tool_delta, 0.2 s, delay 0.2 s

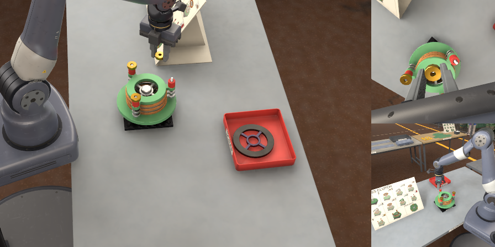R -13 1281 1325, 1 100 0, 90 -1 -43, 28. Base. Camera 2277, 4 77 64, 100 -5 0

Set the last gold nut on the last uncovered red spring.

R479549521500500478472 B500500500
